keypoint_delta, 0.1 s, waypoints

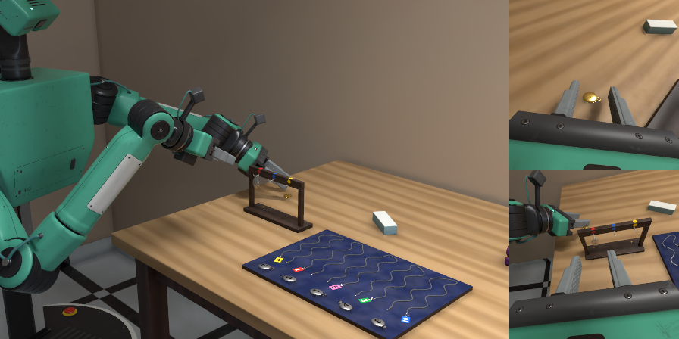R -73 400 1292, 62 53 58, 68 -1 -73, 39. L 71 522 1484, 80 59 -11, -14 0 -99, 44. Camera 1366, 0 31 95, 100 1 0

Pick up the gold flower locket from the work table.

R500501500501499500501499500 L506526499499501498500501498
